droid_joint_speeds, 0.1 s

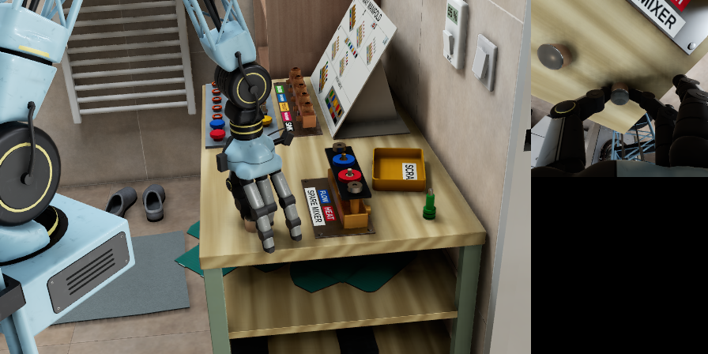R joints -2 31 -13 133 23 17 80, 516 -74 28, 1 0 -100, -35 -93 0, 26, tips 0 -25 175, 30 96 175, 0 24 177, -30 95 176. Torso joints 486. Camera -374 -780 724, 70 53 -47, 58 -82 -6

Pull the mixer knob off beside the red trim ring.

[0.00, 0.00, 0.00, 0.00, 0.00, 0.00, 0.00, 0.83, 0.000, -0.026, 0.005, 0.000, 0.000, 0.000, 0.000, 0.038, 0.006, 0.000, 0.000, 0.000, 0.000]
